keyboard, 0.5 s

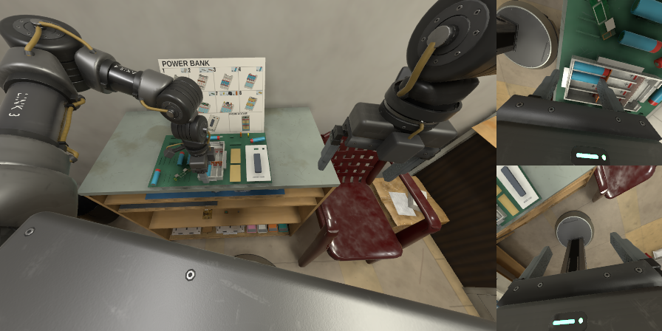R 203 258 178, 0 100 0, 98 0 -21, 110. L -152 506 337, 0 100 0, -5 0 100, 71. Base. Camera 1430, 0 81 58, 100 0 0

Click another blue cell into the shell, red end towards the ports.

L> f7
